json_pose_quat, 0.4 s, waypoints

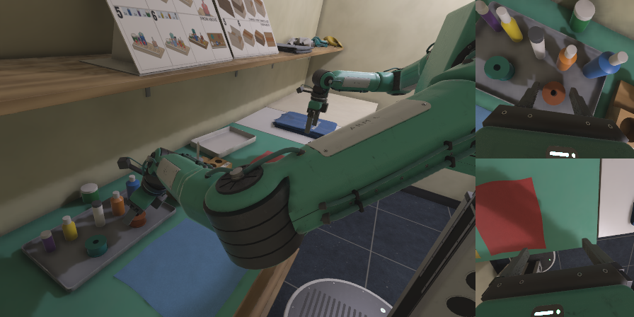R 446 -367 163, 0 0 -100, 0 -100 0, 110. L 723 374 40, 48 13 -87, 25 -97 -1, 63. Base. Camera 237 743 546, 39 -79 -48, -86 -49 10
{"right": {"position": [0.446, -0.367, 0.163], "rotation": [0.001, -1.000, 0.000, 0.001], "gripper": 0.110}, "left": {"position": [0.723, 0.374, 0.040], "rotation": [0.036, -0.958, -0.121, -0.256], "gripper": 0.063}, "base": [0.000, 0.000, 0.000]}

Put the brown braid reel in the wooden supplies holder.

{"right": {"position": [0.446, -0.366, 0.163]}, "left": {"position": [0.721, 0.372, 0.022]}}
